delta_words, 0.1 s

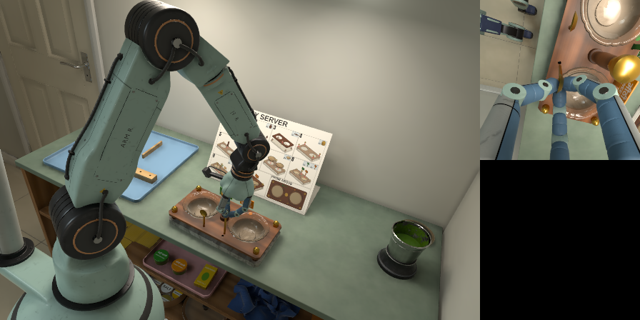R 18 686 735, -17 98 6, 68 7 73, 3, tips 0 -10 145, 10 5 146, -7 3 145. Base. Camera 831, 4 56 83, 100 -7 0

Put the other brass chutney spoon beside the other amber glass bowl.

R left 2 down 1 cw 1 close 3t499512493i494492495m507491494
